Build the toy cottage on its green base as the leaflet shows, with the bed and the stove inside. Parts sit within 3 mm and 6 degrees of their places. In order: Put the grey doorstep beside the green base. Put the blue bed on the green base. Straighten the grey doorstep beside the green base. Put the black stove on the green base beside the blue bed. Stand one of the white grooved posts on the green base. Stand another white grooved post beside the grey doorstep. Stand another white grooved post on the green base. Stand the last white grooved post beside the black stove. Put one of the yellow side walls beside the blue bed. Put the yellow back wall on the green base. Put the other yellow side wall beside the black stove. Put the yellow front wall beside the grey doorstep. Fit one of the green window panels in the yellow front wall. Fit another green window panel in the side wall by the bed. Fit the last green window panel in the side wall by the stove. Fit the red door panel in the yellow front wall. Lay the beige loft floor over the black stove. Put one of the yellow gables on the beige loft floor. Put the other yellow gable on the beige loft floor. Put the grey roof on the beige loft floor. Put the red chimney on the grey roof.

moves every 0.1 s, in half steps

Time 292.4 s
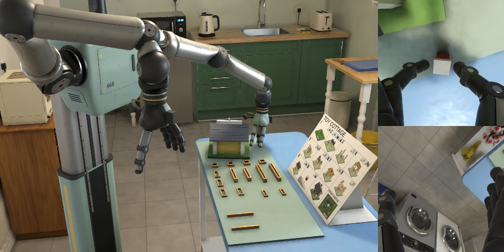C522 R476617489500600501557500582126t500425645i523574647m500574647r477574647e403528482 L583718723497600495539506592032t500526645i523400631m500476646r477400631e527604697

L496508499t500496500m500505500
L496502499t500496500m500505500
Lt500496500m500505500
Lt500496500m500505500
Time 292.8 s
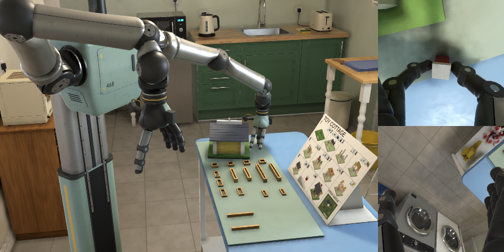C522 R476617489500600501557500582126t500425645i523574647m500574647r477574647e403528482 L583720723497600495539506592022t500522645i523400631m500482647r477400631e527606696

Lt500496500m500505500
Lt500496500m500505500
Lt500501500m500501499
Lt500496499i500499499m500508497r500499499
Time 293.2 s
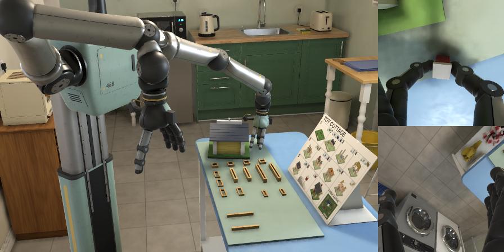C522 R476617489500600501557500582126t500425645i523574647m500574647r477574647e403528482 L583720723497600495539506592018t500520645i523400631m500485647r477400631e527606696

Lt500491497i500502502m500515494r500502502
Lt500487495i500505504m500519492r500505504
Li500507505m500517492r500507505
L496496499t500487495i500507505m500517492r500507505
